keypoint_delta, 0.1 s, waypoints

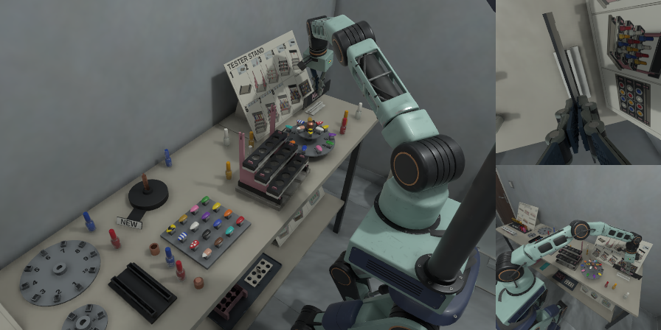R 284 707 1295, 16 97 20, -78 0 62, 2. Base. Camera 796, 0 65 76, 100 0 0

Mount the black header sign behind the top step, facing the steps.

R492492489496501503503501497 B500500500
